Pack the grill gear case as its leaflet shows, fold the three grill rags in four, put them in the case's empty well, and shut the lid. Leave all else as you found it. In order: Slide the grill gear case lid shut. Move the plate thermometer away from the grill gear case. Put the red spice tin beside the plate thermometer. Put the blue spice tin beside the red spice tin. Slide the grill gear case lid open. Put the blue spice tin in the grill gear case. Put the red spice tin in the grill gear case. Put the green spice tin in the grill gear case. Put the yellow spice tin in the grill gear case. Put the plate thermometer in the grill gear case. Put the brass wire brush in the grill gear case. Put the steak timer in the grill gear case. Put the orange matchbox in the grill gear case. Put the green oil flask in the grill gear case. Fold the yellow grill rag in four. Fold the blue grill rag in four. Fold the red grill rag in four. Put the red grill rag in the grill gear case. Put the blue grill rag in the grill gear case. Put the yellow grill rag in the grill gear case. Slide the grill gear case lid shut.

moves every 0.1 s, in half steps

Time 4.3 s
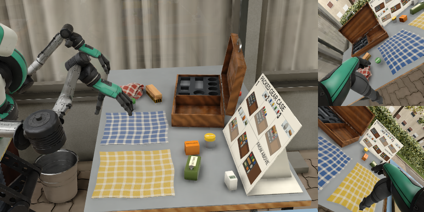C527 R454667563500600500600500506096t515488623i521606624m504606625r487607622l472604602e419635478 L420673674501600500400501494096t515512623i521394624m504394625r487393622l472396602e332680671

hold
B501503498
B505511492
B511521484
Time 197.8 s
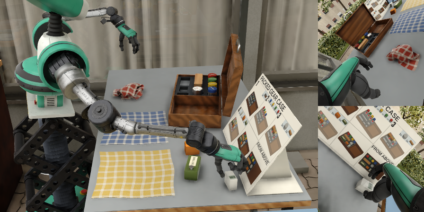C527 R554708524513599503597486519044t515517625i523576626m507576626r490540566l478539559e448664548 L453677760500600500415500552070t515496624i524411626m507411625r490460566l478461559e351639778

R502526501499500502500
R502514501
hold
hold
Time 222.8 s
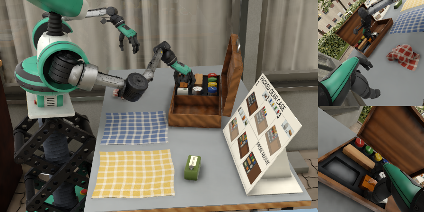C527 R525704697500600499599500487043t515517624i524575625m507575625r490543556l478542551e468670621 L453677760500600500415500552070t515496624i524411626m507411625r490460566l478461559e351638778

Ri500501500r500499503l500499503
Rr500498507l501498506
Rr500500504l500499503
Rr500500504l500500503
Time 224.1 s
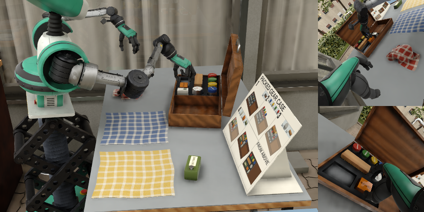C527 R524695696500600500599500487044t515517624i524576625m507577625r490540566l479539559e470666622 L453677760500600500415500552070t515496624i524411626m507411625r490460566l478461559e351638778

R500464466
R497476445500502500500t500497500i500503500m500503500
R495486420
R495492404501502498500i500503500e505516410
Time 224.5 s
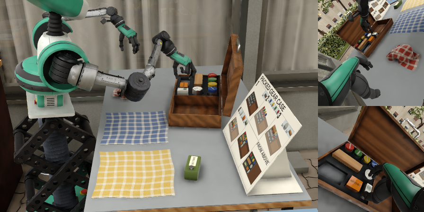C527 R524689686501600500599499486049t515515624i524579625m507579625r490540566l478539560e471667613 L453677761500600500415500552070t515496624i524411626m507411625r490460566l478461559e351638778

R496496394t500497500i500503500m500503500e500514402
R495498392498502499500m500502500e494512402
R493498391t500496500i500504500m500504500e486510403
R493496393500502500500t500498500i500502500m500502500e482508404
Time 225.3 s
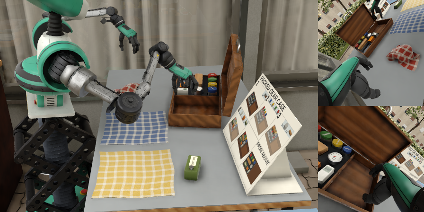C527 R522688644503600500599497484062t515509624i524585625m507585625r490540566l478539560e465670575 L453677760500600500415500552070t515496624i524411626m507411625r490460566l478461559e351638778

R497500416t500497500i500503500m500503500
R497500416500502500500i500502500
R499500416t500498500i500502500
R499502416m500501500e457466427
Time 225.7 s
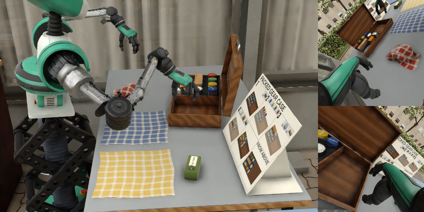C527 R521688627503600500598497483067t515506624i524588625m507588625r490540566l478539560e457667560 L453677760500600500415500552070t515496624i524411626m507411625r490460566l478461559e351638778

R499504416i500501500
R499504416499502497500
R501504415
R501506415
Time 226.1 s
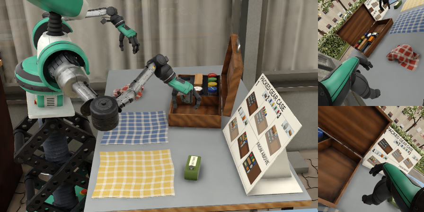C527 R521689610505600499598495482068t515505624i524589625m507588625r490540566l478539560e446658545 L453677760500600500415500552070t515496624i524411626m507411625r490460566l478461559e351638778

R503506411
R502508407500502500500
R501508400
R502508396501502498500e436380477
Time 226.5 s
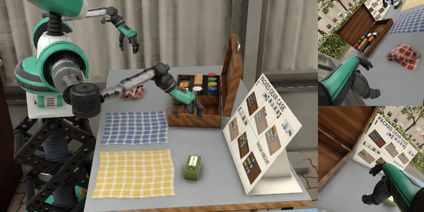C527 R521690591505600499598495481068t515505624i524589625m507589625r490540566l478539560e434638535 L453677760500600500415500552070t515496624i524411626m507411625r490460566l478461559e351638778

R503508394e442400489
R501510392501502498500e451420499
R501510392
R503510394498502499500
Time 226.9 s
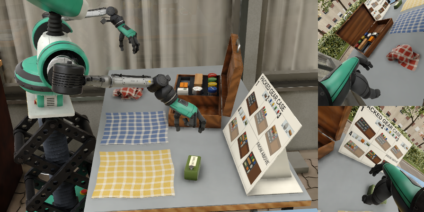C527 R522692569506600499598494480068t515505624i524589625m507589625r490540566l478539560e424620534 L453677760500600500415500552070t515496624i524411626m507411625r490460566l478461559e351638778

R503508399
R501510404499502497500
R502512420
R502518437
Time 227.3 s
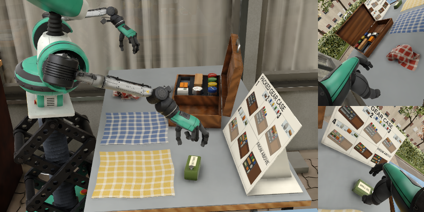C527 R522694549507600499598493479068t515505624i524589625m507589625r490540566l478539560e419615535 L453677760500600500415500552070t515496624i524411626m507411625r490460566l478461559e351638778

R502528460
R499538478500502500500
R499538491
R499530497
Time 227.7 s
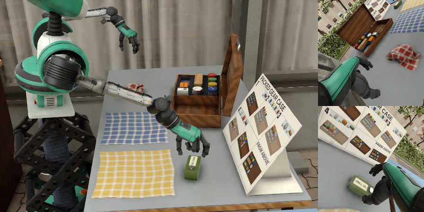C527 R522701543507600499597493479068t515505624i524589625m507589625r490540566l478539560e421617534 L453677760500600500415500552070t515496624i524411626m507411625r490460566l478461559e351638778

R500518500
hold
hold
hold
R500510500t500501500i500499500m499499500
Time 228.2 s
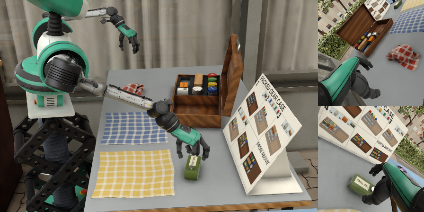C527 R522704543507600499597493479068t515505624i524589625m507589625r490540566l478539560e421618534 L453677760500600500415500552070t515496624i524411626m507411625r490460566l478461559e351638778

R502522501499500502500t500503500i500497500m499497500
R501534503501502503500t501505500m500498500r500500499
R503538503t500503500m500498500r500501500
R501532503499502502500t500503500i500498500m500498500r500500499
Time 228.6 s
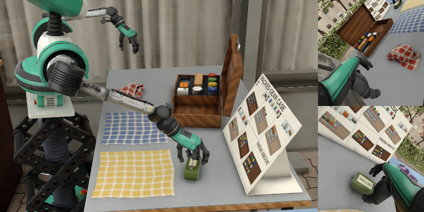C527 R523710544506600499597494478062t515509624i524586625m506586625r490540566l478539560e423622534 L453677760500600500415500552070t515496624i524411626m507411625r490460566l478461559e351638778

R502524501t500508500i500495500m500495500r500500498l500501498
R500512500t500500501i500499500m500499500r500499500l500501500
Rt500498500r500500501
Rt500496500m500501500
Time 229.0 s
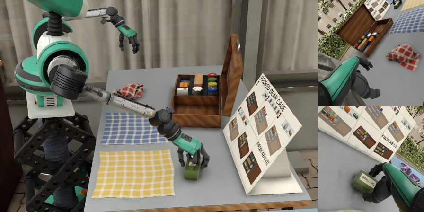C527 R523713544505600499597495477058t515511625i524584625m506584625r490540565l478539559e425624534 L453677760500600500415500552070t515496624i524411626m507411625r490460566l478461559e351638778

hold
Rt500502500i500497500m500497500
Rt500505500i500495500m500495500
Ri500495500m500495500
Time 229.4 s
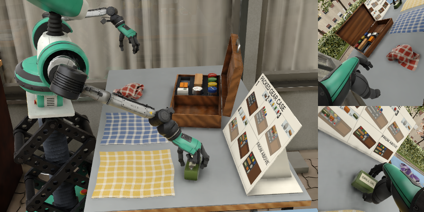C527 R523713544505600499597495477054t515512624i524581625m506581625r490540566l478540560e425624534 L453677760500600500415500552070t515496624i524411626m507411625r490460566l478461559e351638778

Rt500505500i500495500m500495500
Rt500504500i500495500m500495500
Rt500504500i500495500m500495500
Rt500504500i500495500m500501500
Ri500499500m500498500
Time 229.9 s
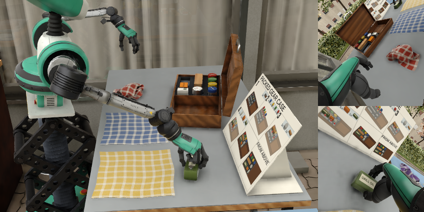C527 R523713544505600499597495477046t515516625i524576626m506577625r490540566l478540560e425624534 L453677760500600500415500552070t515496624i524411626m507411625r490460566l478461559e351638778

Rt501513498i499495499m500494498r500500498l501500498
Rt502521495i499490498m500489497r500500497
Rt502523495i499489498m500489497l501500497
Rt502524495i499487498m500488497r500500497
Rr500500497l500500498
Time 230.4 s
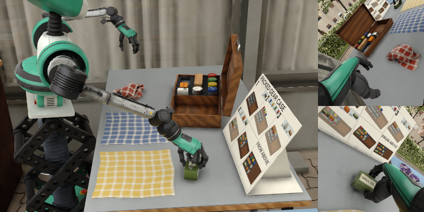C527 R523713544505600499597495477043t515518624i524576625m507575625r490540563l479540556e425624534 L453677760500600500415500552070t515496624i524411626m507411625r490460566l478461559e351638778

Rl500500498
Rr500500497l500500498
R500496500
R500484500r500501497l500501498
R500468500
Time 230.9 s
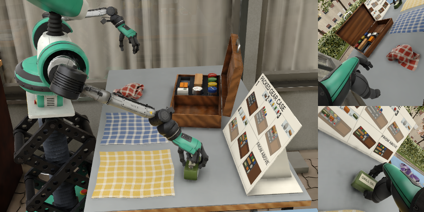C527 R523712544505600499597495477043t515518624i524575625m507575625r490540559l479540554e424623534 L453677760500600500415500552070t515496624i524411626m507411625r490460566l478461559e351638778

R500450500
R499440502r500501498l500501498
R499434504
R499438508
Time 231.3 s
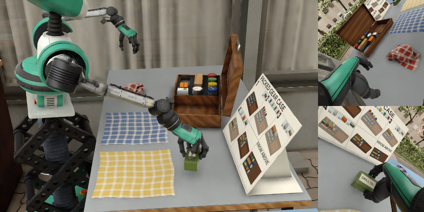C527 R523701544505600498597495477043t515518624i524575625m507575625r490541557l478541552e421618534 L453677760500600500415500552070t515496624i524411626m507411625r490460566l478461559e351638778

R500440517m499489497r499501499
R499446527
R498452546
R500460564
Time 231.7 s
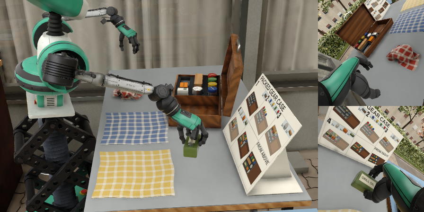C527 R523690550505600498597495477043t515518624i524575625m506575625r490542556l478542551e419614535 L453677760500600500415500552070t515496624i524411626m507411625r490460566l478461559e351638778

R498472580502498501500
R497484589
R498492597500498500500
R498492604500498500500
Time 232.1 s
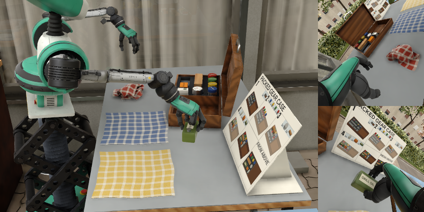C527 R522686567505600499597495478043t515518624i524575625m506575625r490542556l478542551e423618535 L453677760500600500415500552070t515496624i524411626m507411625r490460566l478461559e351638778

R498492610500498500500
R498492610500496500500
R499494608
R498492604
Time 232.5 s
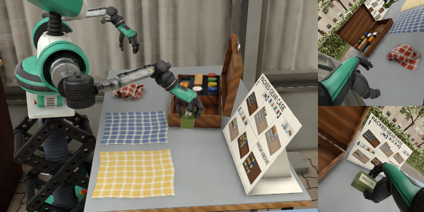C527 R522685590505600499598495480043t515518624i524575625m506575625r490542556l478542551e434637535 L453677760500600500415500552070t515496624i524411626m507411625r490460566l478461559e351638778

R497492606
R499492608500498500500
R499492608
R497492601500498500500
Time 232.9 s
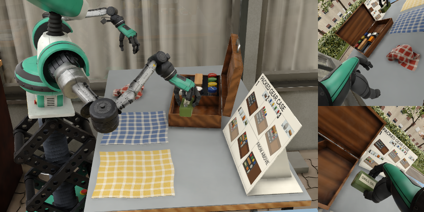C527 R522684611505600499598495481043t515518624i524575625m506575625r490542556l478542551e449663549 L453677760500600500415500552070t515496624i524411626m507411625r490460566l478461559e351638778

R497494595
R497496589500498500500
R499496585
R501496584501498498500e539510568
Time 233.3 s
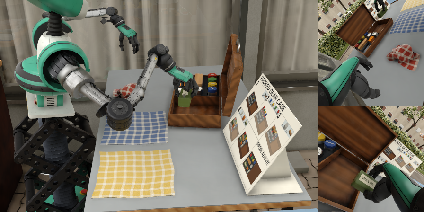C527 R522683630505600499598495482043t515518624i524575625m506575625r490542556l478542551e460670565 L453677760500600500415500552070t515496624i524411626m507411625r490460566l478461559e351638778

R501496585503498499500
R501496585
R503498584500498500500
R503498584
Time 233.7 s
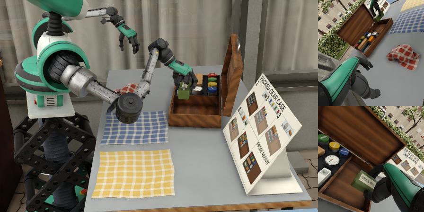C527 R522683648505600499598495483043t515518624i524575625m506575625r490542556l478542551e466672580 L453677760500600500415500552070t515496624i524411626m507411625r490460566l478461559e351638778

R503498584500498500500
R503500584
R506500589503498499500
R506500594
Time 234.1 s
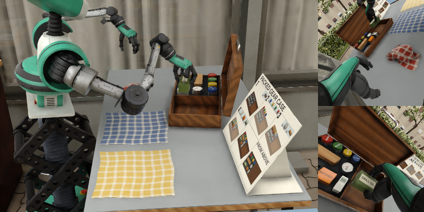C527 R524683665505600499599495484043t515518624i524575625m506575625r490542556l478542551e470671596 L453677760500600500415500552070t515496624i524411626m507411625r490460566l478461559e351638778

R506500600500498500500e511480585
R506502606500498500500e507474590
R507500609t501524495r500501500e500472594
R507500609501498498500e490470597
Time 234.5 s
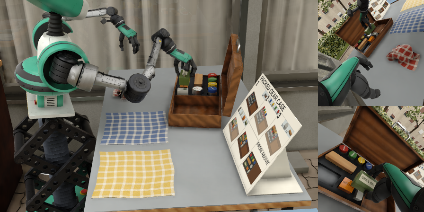C527 R525684687504600499599495485043t515518624i524575625m506575625r490542556l478542551e471666615 L453677760500600500415500552070t515496624i524411626m507411625r490460566l478461559e351639778

R505500608501498498500e483466598
R506502606e477458596
R506504600503498499500e476448589
R506506589e475440580
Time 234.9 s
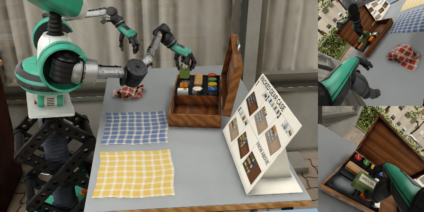C527 R527685708505600499599495486043t515518624i524575625m506575625r490543556l478542551e467657635 L453677761500600500415500552070t515496624i524411626m507411625r490460566l478461559e351638778

R505514568501498498500e475450563
R504524546e476468547
R504534525e484486526
R505540510e492498510
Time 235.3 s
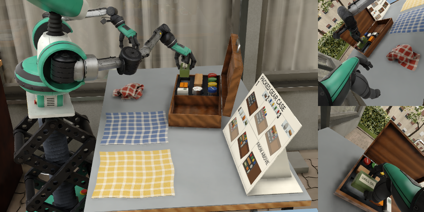C527 R528690719505600499599495487043t515518624i524575625m506575625r490543556l478542551e462650646 L453677761500600500415500552070t515496624i524411626m507411625r490460566l478461559e351638778

R504538501e500504500
R503530499502500501500e501506498
R503516499e501504498
R500504500
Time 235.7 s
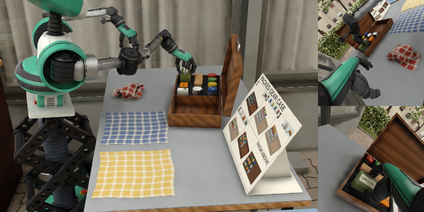C527 R529696719505600500599495487043t515518624i524575625m506575625r490543556l478542551e462650646 L453677760500600500415500552070t515496624i524411626m507411625r490460566l478461559e351638778

hold
hold
hold
hold
R498500499
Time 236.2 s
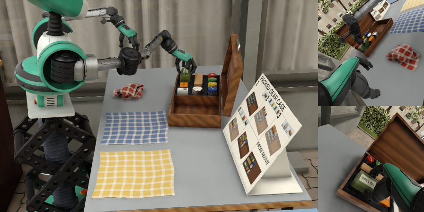C527 R528696719505600500599495487043t515518624i524575625m506575625r490543556l478542551e462651646 L453677760500600500415500552070t515496624i524411626m507411625r490460566l478461559e351638778

R498504499
R497508501
R497510501500502500500e499496504
R497510501e499494502
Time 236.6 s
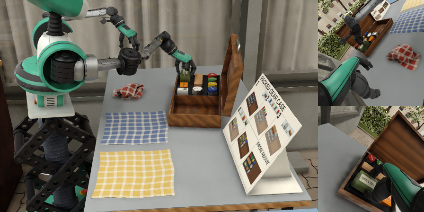C527 R528698720505600500599495486043t515518624i524575625m506575625r490543556l478542551e462651646 L453677760500600500415500552070t515496624i524411626m507411625r490460566l478461559e351638778

R498508499e502494501
R498506499e500496500
R500504500e500496500
R498506499e500498500
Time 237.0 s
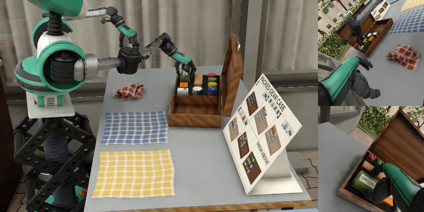C527 R528700720505600500599495486043t515518624i524575625m506575625r490543556l478542551e462650647 L453677760500600500415500552070t515496624i524411626m507411625r490460566l478461559e351638778

R498508499
R500508500
R500508500
R500506500
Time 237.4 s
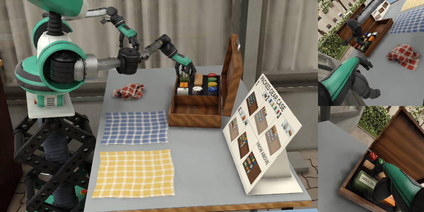C527 R528702720505600500599495486043t515518624i524575625m506575625r490543556l478542551e461650647 L453677760500600500415500552070t515496624i524411626m507411625r490460566l478461559e351638778

R500506500
R498506499
R498506499
R500506500
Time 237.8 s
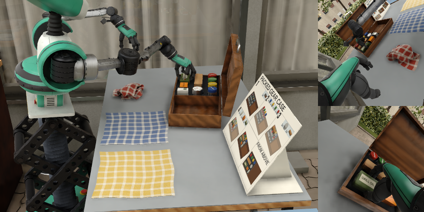C527 R528704720505600500599495486043t515518624i524575625m506575625r490543556l478542551e461651647 L453677760500600500415500552070t515496624i524411626m507411625r490460566l478461559e351638778

R500504500
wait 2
Rt503522495i499489498m500490498
Rt501510498i499495499m500496499
Rt500499500i500501500m500501500
hold
Rt500499500i500502500m500502500
Rt500498500i500502500m500502500
Rt500496500i500504500m500504500
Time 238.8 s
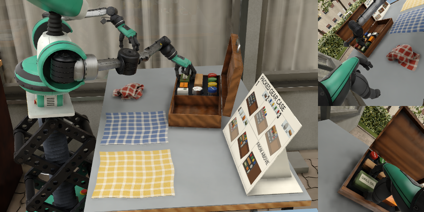C527 R528704720505600500599495486048t515515624i524578625m506578625r490543556l478542551e461651647 L453677760500600500415500552070t515496624i524411626m507411625r490460566l478461559e351638778

Ri500503500m500504500
Rm500504500
hold
Rt500496500m500503500
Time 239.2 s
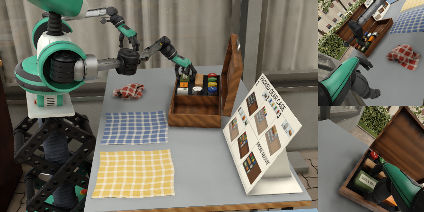C527 R528704720505600500599495486051t515514624i524580625m506580625r490543556l478542551e461651647 L453677760500600500415500552070t515496624i524411626m507411625r490460566l478461559e351638778

Rm500503500
hold
Rt500495500m499504500
hold
